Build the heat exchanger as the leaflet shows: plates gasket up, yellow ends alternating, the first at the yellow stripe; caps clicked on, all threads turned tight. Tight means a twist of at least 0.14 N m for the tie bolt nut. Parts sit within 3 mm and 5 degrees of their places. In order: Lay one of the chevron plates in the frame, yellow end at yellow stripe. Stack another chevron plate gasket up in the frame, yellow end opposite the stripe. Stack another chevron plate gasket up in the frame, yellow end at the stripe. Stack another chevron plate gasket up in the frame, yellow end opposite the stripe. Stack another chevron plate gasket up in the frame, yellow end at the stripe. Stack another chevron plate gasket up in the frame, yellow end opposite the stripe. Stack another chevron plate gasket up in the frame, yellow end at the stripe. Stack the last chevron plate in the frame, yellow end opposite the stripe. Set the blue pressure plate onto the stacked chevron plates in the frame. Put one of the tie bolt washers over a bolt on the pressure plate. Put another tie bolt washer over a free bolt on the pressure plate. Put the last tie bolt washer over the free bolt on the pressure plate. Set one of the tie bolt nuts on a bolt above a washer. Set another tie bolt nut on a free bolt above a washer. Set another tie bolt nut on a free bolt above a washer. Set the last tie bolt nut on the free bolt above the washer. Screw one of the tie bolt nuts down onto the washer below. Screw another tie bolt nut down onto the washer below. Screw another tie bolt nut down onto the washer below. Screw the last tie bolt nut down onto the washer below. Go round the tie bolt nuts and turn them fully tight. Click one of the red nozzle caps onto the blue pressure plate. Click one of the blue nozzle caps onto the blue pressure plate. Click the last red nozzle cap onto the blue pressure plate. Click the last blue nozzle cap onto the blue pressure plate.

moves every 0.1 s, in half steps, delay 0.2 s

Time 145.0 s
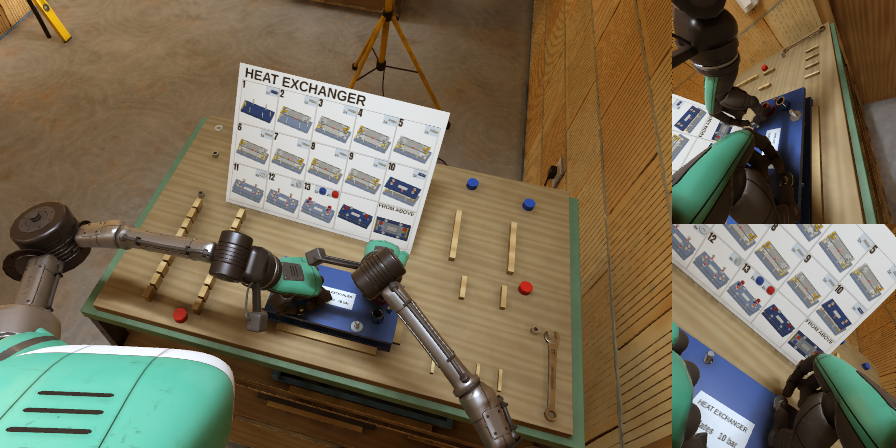C554 R525709369500600499525501597007t518530607i518561608m506545563r490543556l478542550e565675274 L493711350498600501403498476007t518469607i518438608m507455563r490457556l478458551e389679367

Rt500497500i500503500 L498504498t500503500i499497500
R498496498t499494501i499507500m500499504r500499502l500499501 L500496498t500506501i499494500m500501504r500501502l500501501
R500490498t499494501i499508500m500500506r500498506l501498505 L500490500t499506500i499492500m500502507r500501506l500501503
R500476500t499496500m500500507r500499505l500498504 L500474500m500501509r500501506l500501503
R500466500t500502499i500500499m500500506r500499503l501498506 L500464500l501502506
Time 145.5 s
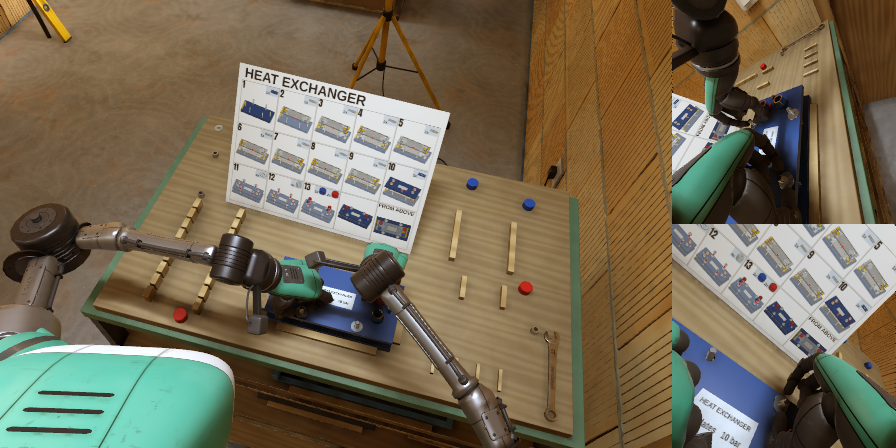C554 R525711368500600499525501597014t517526608i518566608m506544565r490542557l478541551e565676274 L494712350498600501403498476014t518474607i517434608m507456565r490459557l478459552e389680367

R500464500i500498500m500499505r500500502e499480504 L500464498m500499504r500500502l500501503
R500472500i500498500r500500502l501500504e499482504 L500474498m500500502r500500502l500500503
R500484500m500500502r500500502l500500502 L500484500m500500502r500500502l500500502
Rr500500502 Lr500500502l501501502
R500498500r500500502l500500501 Lr500500502l501500501
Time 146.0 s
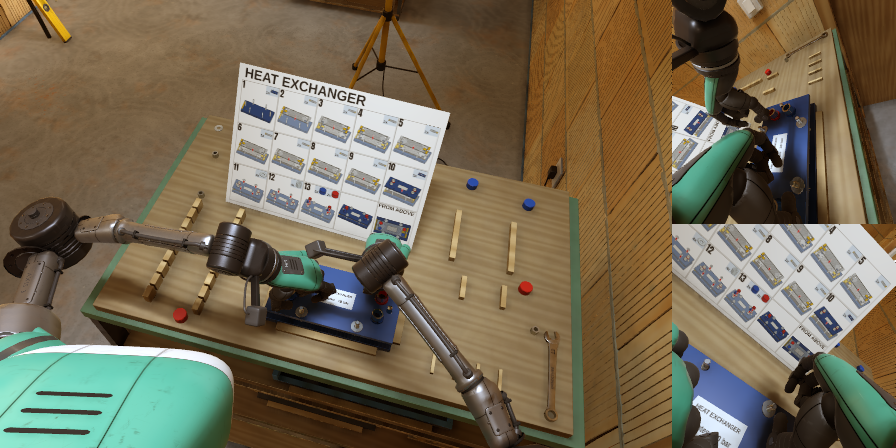C554 R525704368500600499525501597014t517526607i517568608m506543573r490541563l479539559e565673275 L493704350498600501403498476019t517477607i517429608m507457573r490459564l478460558e391676368

Rr500500502 Ll501500501
Ll500500501
Rr500499501
Rr500499501
R498500500
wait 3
